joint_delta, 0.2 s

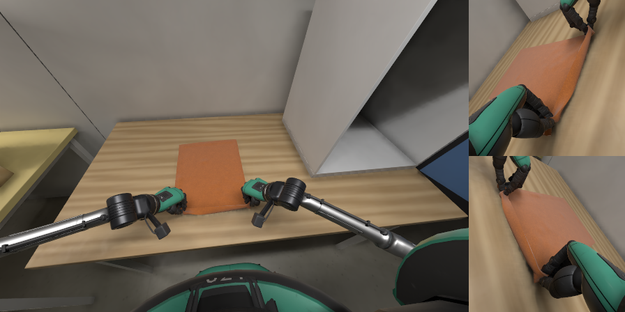R joints 8 48 -43 127 25 -56 20, 345 -92 830, 0 1 -100, 79 61 1, 0, tips 14 41 124, 21 51 126, 4 42 123, -13 47 122, -28 48 110. L joints 43 71 -82 127 28 -38 40, 342 157 825, -1 0 -100, -80 60 0, 0, tips 15 -44 124, 18 -57 127, 2 -49 126, -12 -47 122, -28 -49 109. Torso joints 321. Base. Head -6 46. Camera 103 -8 1374, 66 -7 -75, -10 -100 1

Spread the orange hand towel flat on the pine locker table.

R501500500501502499499500t501490500i500514501m499523504r498524502l497521502 L501502500501503500498501t500512500i503489500m501480502r499478502l498478502 B500500500
